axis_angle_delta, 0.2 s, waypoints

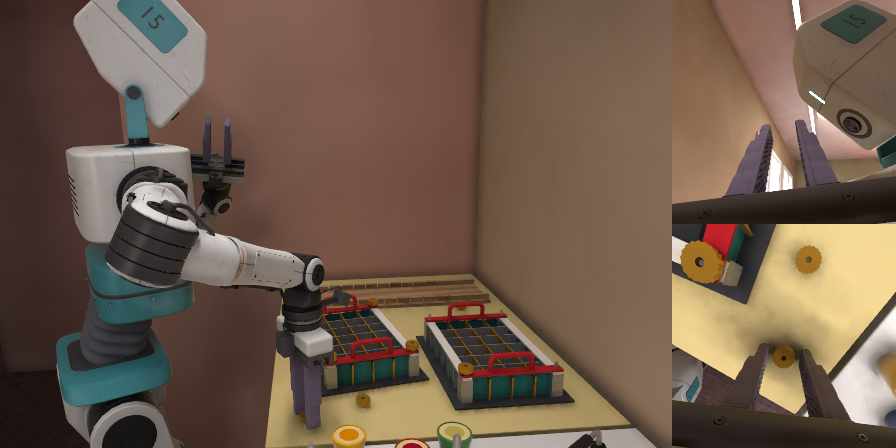R 227 -419 835, 0 0 -100, -3 -100 0, 40. L 233 -27 1330, -14 -65 74, -92 36 14, 30. Base. Camera -130 -1144 1347, 50 84 -21, 86 -51 -3

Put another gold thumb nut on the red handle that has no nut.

right position: 0.0 0.0 0.1; rotation: -0.33 -0.94 -0.05 0.5; gripper: 0.0
left position: 0.0 0.0 -0.1; rotation: -0.74 -0.58 -0.34 0.4
base: 0.0 0.0 0.0
